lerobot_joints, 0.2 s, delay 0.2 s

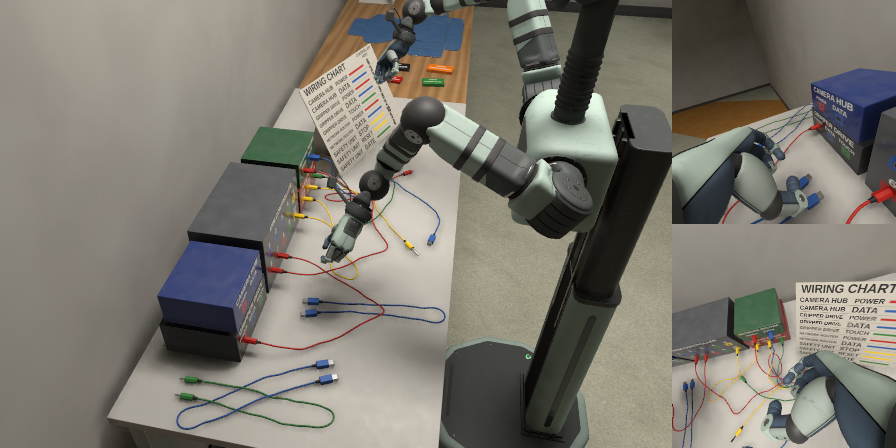R joints 161 25 -27 96 -35 -50 51, 479 -310 1156, -11 84 -53, 65 -34 -68, 15, tips 14 20 91, 14 59 91, 5 36 62, -8 34 56. L joints 119 -9 33 98 73 -2 113, 539 191 954, 57 8 -82, 12 -99 -1, 15, tips 14 -20 90, 14 -59 91, 5 -37 62, -8 -34 56. Torso joints 762. Base. Camera 286 1123 1867, 18 -74 -65, -97 -22 -1
{"right_j1.pos": 161.3, "right_j2.pos": 24.8, "right_j3.pos": -26.7, "right_j4.pos": 96.4, "right_j5.pos": -35.3, "right_j6.pos": -50.1, "right_j7.pos": 51.2, "right_grip.pos": 18, "right_thumb_x.pos": 13.8, "right_thumb_y.pos": 20.3, "right_thumb_z.pos": 90.7, "right_index_x.pos": 14.0, "right_index_y.pos": 58.9, "right_index_z.pos": 91.2, "right_middle_x.pos": 4.7, "right_middle_y.pos": 36.1, "right_middle_z.pos": 62.3, "right_ring_x.pos": -8.4, "right_ring_y.pos": 33.7, "right_ring_z.pos": 55.6, "left_j1.pos": 118.7, "left_j2.pos": -8.8, "left_j3.pos": 32.6, "left_j4.pos": 97.9, "left_j5.pos": 73.3, "left_j6.pos": -2.2, "left_j7.pos": 112.6, "left_grip.pos": 19, "left_thumb_x.pos": 14.3, "left_thumb_y.pos": -20.1, "left_thumb_z.pos": 90.1, "left_index_x.pos": 14.3, "left_index_y.pos": -58.5, "left_index_z.pos": 91.4, "left_middle_x.pos": 5.4, "left_middle_y.pos": -36.9, "left_middle_z.pos": 62.1, "left_ring_x.pos": -8.5, "left_ring_y.pos": -33.8, "left_ring_z.pos": 55.9, "t1.pos": 762.5, "forward.pos": 0.0, "left.pos": 0.0, "turn_left.pos": 0.0}

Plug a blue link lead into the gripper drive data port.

{"right_j1.pos": 161.3, "right_j2.pos": 24.7, "right_j3.pos": -26.7, "right_j4.pos": 96.4, "right_j5.pos": -35.3, "right_j6.pos": -50.1, "right_j7.pos": 51.2, "right_grip.pos": 18, "right_thumb_x.pos": 13.8, "right_thumb_y.pos": 20.4, "right_thumb_z.pos": 90.0, "right_index_x.pos": 13.8, "right_index_y.pos": 58.7, "right_index_z.pos": 91.1, "right_middle_x.pos": 4.7, "right_middle_y.pos": 36.1, "right_middle_z.pos": 62.4, "right_ring_x.pos": -8.4, "right_ring_y.pos": 33.6, "right_ring_z.pos": 55.7, "left_j1.pos": 111.1, "left_j2.pos": -10.6, "left_j3.pos": 27.8, "left_j4.pos": 93.7, "left_j5.pos": 69.9, "left_j6.pos": 1.2, "left_j7.pos": 114.7, "left_grip.pos": 19, "left_thumb_x.pos": 14.4, "left_thumb_y.pos": -19.9, "left_thumb_z.pos": 90.1, "left_index_x.pos": 14.5, "left_index_y.pos": -58.7, "left_index_z.pos": 91.4, "left_middle_x.pos": 5.4, "left_middle_y.pos": -37.1, "left_middle_z.pos": 62.2, "left_ring_x.pos": -8.5, "left_ring_y.pos": -33.8, "left_ring_z.pos": 55.9, "t1.pos": 762.4, "forward.pos": 0.0, "left.pos": -0.2, "turn_left.pos": 0.0}
